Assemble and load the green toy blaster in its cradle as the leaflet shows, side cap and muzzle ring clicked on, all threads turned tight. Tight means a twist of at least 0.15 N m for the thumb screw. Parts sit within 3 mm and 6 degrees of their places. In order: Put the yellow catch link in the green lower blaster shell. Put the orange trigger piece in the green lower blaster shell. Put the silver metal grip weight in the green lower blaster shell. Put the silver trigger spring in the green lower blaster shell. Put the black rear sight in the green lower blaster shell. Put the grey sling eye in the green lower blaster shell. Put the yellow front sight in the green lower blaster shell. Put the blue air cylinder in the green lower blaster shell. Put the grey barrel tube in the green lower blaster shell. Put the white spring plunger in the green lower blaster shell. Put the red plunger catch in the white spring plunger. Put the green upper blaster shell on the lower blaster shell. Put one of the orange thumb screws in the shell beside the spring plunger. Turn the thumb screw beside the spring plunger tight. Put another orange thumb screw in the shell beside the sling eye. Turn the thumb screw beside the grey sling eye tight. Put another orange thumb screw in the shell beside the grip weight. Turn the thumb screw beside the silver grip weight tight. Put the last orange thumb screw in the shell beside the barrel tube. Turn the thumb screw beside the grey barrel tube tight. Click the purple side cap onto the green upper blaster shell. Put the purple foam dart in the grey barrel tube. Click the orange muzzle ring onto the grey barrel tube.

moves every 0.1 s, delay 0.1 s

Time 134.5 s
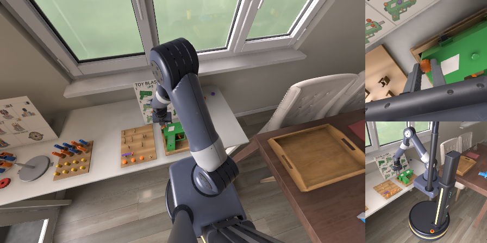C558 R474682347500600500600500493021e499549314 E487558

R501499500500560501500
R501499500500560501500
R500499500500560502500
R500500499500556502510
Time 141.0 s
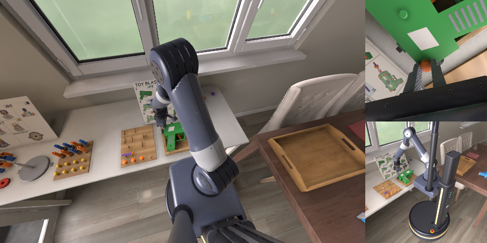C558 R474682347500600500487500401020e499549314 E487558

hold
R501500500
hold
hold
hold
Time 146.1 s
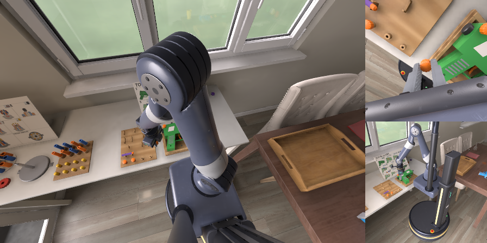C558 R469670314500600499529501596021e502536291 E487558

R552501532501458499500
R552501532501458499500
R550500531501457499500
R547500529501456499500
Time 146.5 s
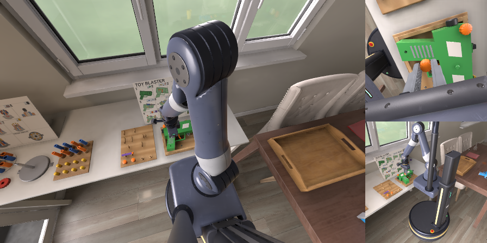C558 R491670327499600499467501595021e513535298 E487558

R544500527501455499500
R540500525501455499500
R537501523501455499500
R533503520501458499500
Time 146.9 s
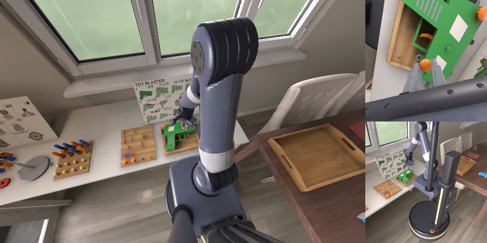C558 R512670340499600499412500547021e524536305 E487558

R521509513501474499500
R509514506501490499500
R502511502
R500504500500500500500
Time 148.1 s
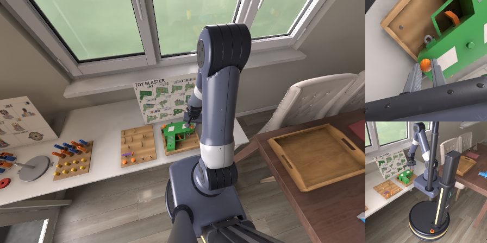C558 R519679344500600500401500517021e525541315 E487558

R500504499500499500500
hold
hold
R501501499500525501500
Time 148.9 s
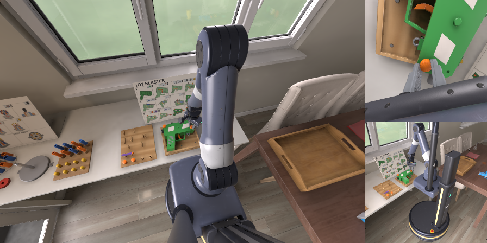C558 R519680345500600500434500575021e525542316 E487558

R500500499500561501500
R500500500500560501500
R500500500500560501500
R500500500501560501500
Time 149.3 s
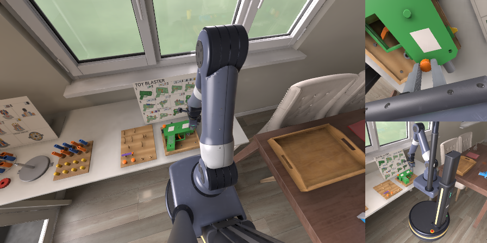C558 R519681344500600500520500598021e525542316 E487558

R500500500501559501500
R500500500500559501500
R500500500500559501500
R500500500500561501500
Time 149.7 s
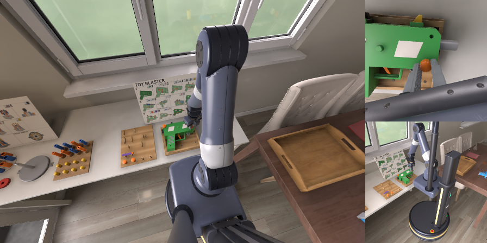C558 R519681344500600500589500546021e525542316 E487558

R500500500500559501500
R501500500500559501500
R501500500500559501500
R501500500500560501500
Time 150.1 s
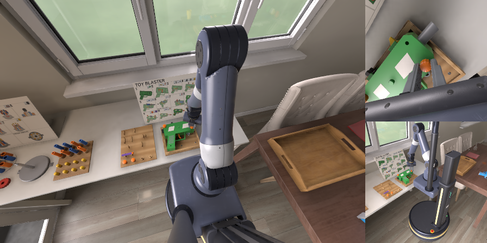C558 R519681344500600500592500460021e525542316 E487558

R500499500501561501500
R501499500501560501500
R501499499500560501500
R501499499500560501500
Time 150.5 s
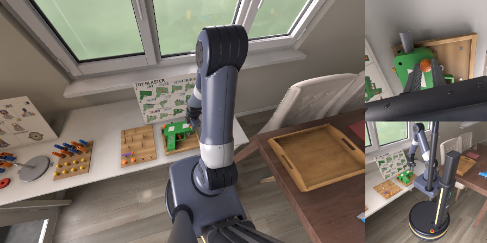C558 R519681344500600500525500403021e525542316 E487558

R501499499500556500510
R501499500501535500508
R501499500501512500500
R500500499500502500500
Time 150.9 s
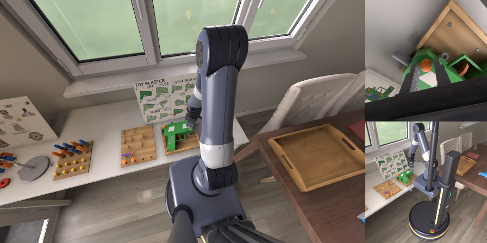C558 R519681344500600500462500408029e525542316 E487558

R500500499500496500500
R500500500500475500500
R501499500500452500500
R501499500500443500500
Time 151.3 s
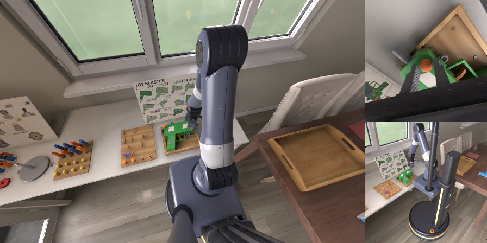C558 R519681344500600500486500401029e525542316 E487558

R500500499500441500500
R500500499500441500500
R500500499500439499500
R501499500500440499500
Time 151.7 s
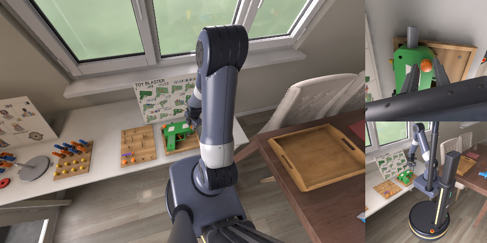C558 R519681344500600500568500427029e525542316 E487558

R501499500500439500500
R501500500500441500500
R500500499500440500500
R500500499500440500500
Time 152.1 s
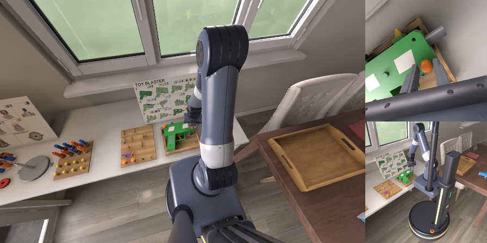C558 R519681344500600500600500507029e525542316 E487558

R500499500500439499500
R501500500501439499500
R500500500500440500500
R501500499500440500500
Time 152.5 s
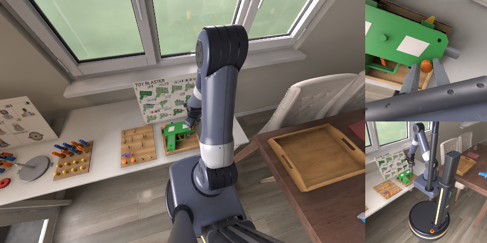C558 R519681344500600500556500583029e525542316 E487558

R501499500500440500500
R500499500500441499500
R500500500501441499500
R500500499501440500500
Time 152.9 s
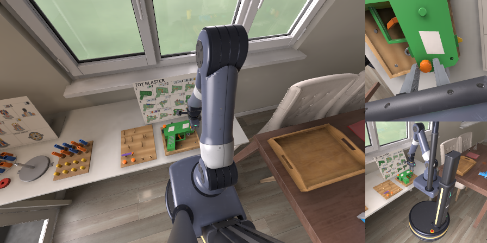C558 R519681345500600500469500595029e525542316 E487558

R501499499500441500500
R501499500500441499500
R501500500500445499483
R500500499500466500500
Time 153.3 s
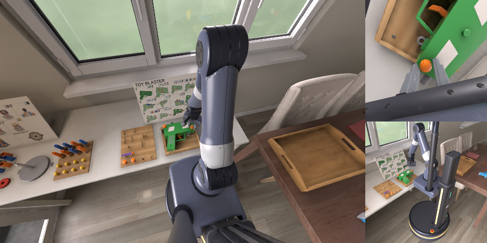C558 R519681344500600500406500535029e525542316 E487558

R500500499500488500500
hold
hold
hold
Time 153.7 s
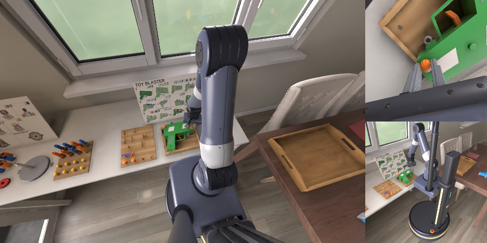C558 R519681344500600500401500516021e525542316 E487558

R500499500500525501500
R500499500500550501500
R500499500500559501500
R500499500500559501500
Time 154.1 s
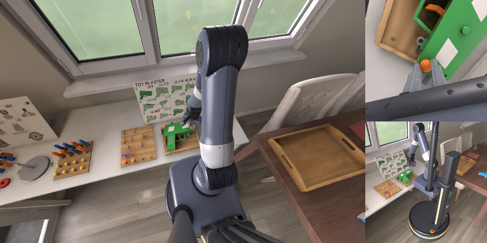C558 R519681344500600500427500568021e525542316 E487558

R500499500500560501500
R501499500500561501500
R501499499500560501500
R500499499500560501500
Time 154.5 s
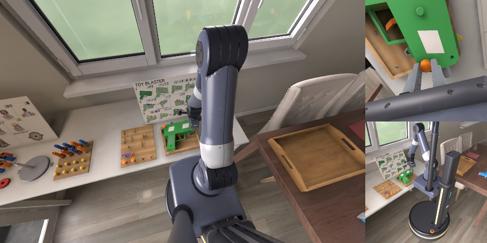C558 R519681344500600500508500600021e525542316 E487558

R500499500500560500500
R500499500500559500500
R500500500500561501500
R500500499500560501500
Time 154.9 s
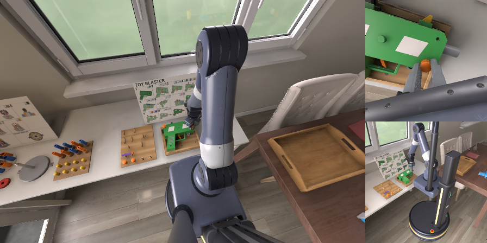C558 R519681344500600500576500565021e525542316 E487558

R500499499500559501500
R500499499500561501500
R500499500500559501500
R500499500500559501500
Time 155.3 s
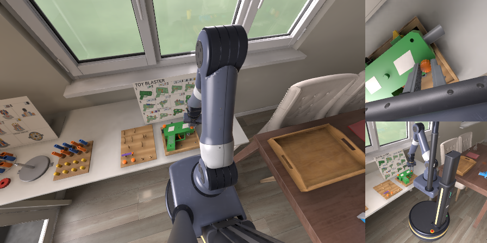C558 R519681344500600500598500481021e525542316 E487558

R501499500500561501500
R501499500501560501500
R500499500501559501500
R500499499500559501500
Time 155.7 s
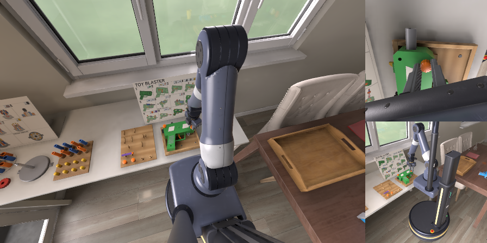C558 R519681344500600500546500411021e525542317 E487558

R500499499500559501500
R500499499501555500510
R500499500500536500508
R500499500500513501500
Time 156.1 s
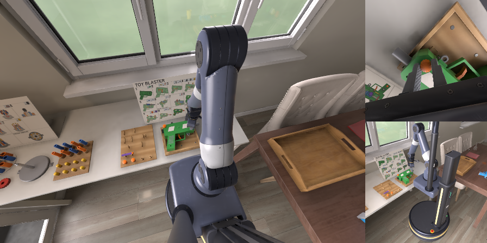C558 R519681344500600500466500406027e524542317 E487558

hold
R501500499500496500500
R501500499500475499500
R500500500501452499500
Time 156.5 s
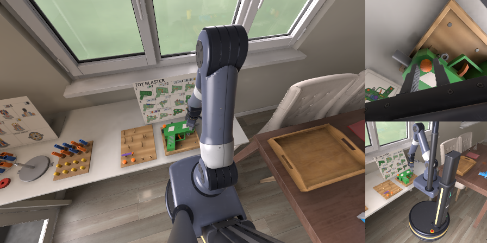C558 R519681344500600500467500406029e525542317 E487558

R500500500500441500500
R501499500500439500500
R501499500500441500500
R500500499500440500500
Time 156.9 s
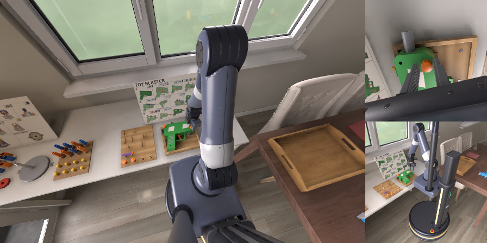C558 R519681344500600500550500414029e525542316 E487558

R500500499500440499500
R500500499500440499500
R500499500500441500500
R501499500500441500500
